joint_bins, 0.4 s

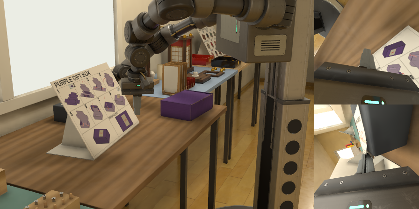R joints 59 36 -102 53 15 35 -16, 700 -234 82, 52 80 -31, -17 -25 -95, 2. L joints 99 21 -120 101 -54 5 78, 515 141 146, 0 -14 -99, 100 -2 0, 0. Torso joints 769. Base. Camera 654 1457 546, -15 -95 -27, -99 16 0

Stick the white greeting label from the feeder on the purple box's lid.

142 134 136 133 107 141 155 0 128 128 128 128 128 128 128 1 128 128 128 128
